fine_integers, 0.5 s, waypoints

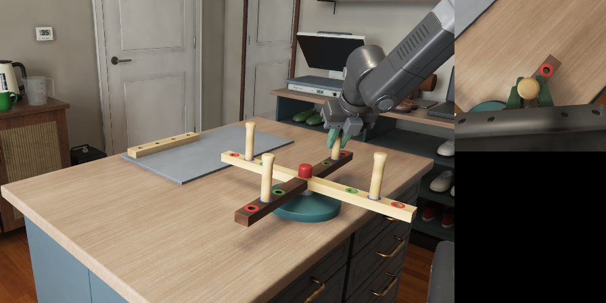R 412 -207 106, 30 -43 -85, -82 -57 -1, 18. Base. Camera 205 718 397, 45 -83 -33, -87 -49 3
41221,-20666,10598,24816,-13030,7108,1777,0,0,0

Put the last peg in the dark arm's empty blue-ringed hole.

41221,-20666,10598,24815,-13034,7110,3277,9,30,4
